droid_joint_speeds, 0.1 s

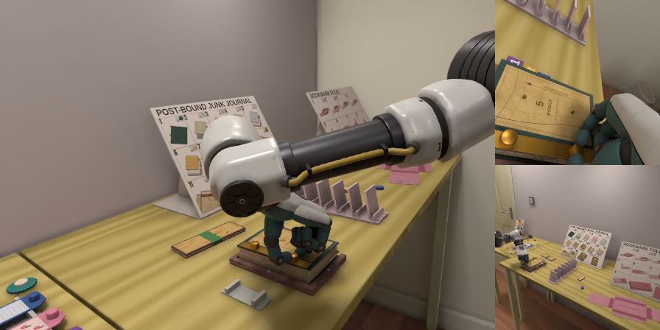R joints 48 3 31 -16 -111 150, 479 -338 813, 0 0 -100, -90 -43 0, 3, tips 17 34 106, 19 58 108, 6 45 63, -10 43 56, -22 42 51. Torso joints 393. Base. Camera 587 124 1092, -9 -96 -25, -99 10 -5

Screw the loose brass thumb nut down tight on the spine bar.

[0.00, 0.00, 0.00, -0.05, 0.02, -0.06, 0.98, -0.010, -0.040, 0.010, 0.000, 0.050, 0.020, 0.000, 0.000, 0.000, 0.000, 0.000, 0.000, 0.000, 0.000, 0.000, 0.000, 0.000, 0.000, 0.00]
